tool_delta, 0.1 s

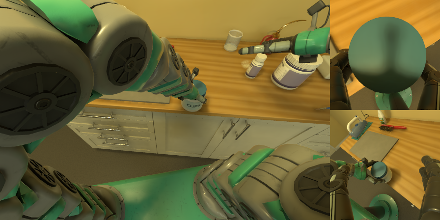R 271 264 398, -62 53 57, 77 30 56, 126, tips 0 -75 146, 12 74 147, -12 74 147. L 120 499 419, 38 80 46, 78 0 -63, 90, tips 0 56 146, 12 -51 147, -12 -51 147. Camera 580, 0 83 56, 100 0 0

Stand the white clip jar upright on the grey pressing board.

L514494480500500500485t500469497i500524498m500525498
